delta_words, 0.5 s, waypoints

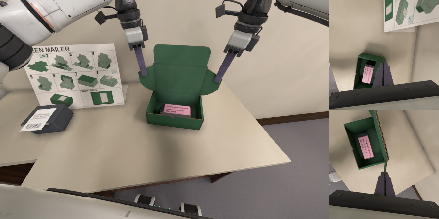R 216 243 389, -7 99 8, 54 -3 84, 2. L -90 244 440, 9 99 5, -25 -3 97, 2. Base. Camera 439, 0 74 67, 100 0 0

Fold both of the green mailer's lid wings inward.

R left 25 near 25 tipaway 2 cw 35 tipleft 2 close 2 L right 15 near 30 tipaway 2 ccw 35 tipright 3 close 2 B500500500
